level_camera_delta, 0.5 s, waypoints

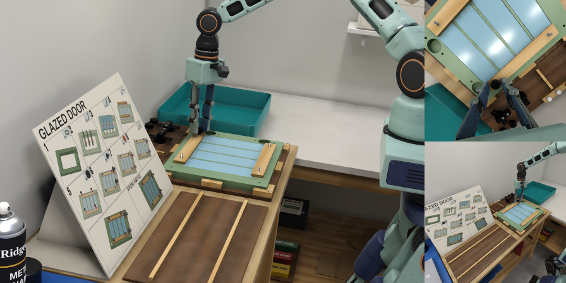R 24 627 1782, -1 100 -4, -65 -3 -76, 34. Base. Camera 1534, 3 35 93, 100 -9 0

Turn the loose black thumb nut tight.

R500500499505475500500 B500500500
